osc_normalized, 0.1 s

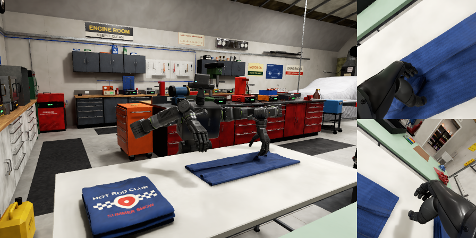R 568 -197 972, 10 2 -100, 98 19 10, 44, tips 15 17 124, 21 76 125, 4 76 125, -12 77 121, -27 79 109. L 416 221 887, -38 -23 -89, -89 -17 43, 70, tips 15 -5 124, 21 -89 125, 4 -89 125, -13 -90 122, -28 -91 109. Base. Camera 1537 -597 1287, -95 28 -16, 28 96 1

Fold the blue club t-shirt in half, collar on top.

[0.000, 0.000, 0.000, 0.000, 0.000, 0.000, 0.07, 0.000, 0.000, 0.000, 0.000, 0.000, 0.000, 0.000, 0.000, 0.000, 0.000, 0.000, 0.000, 0.000, 0.000, 0.000, 0.001, 0.003, -0.061, 0.002, -0.013, 0.000, -0.45, 0.000, 0.000, 0.000, 0.000, 0.000, 0.000, 0.000, 0.000, 0.000, 0.000, 0.000, 0.000, 0.000, 0.000, 0.000, 0.000, 0.000, 0.000]
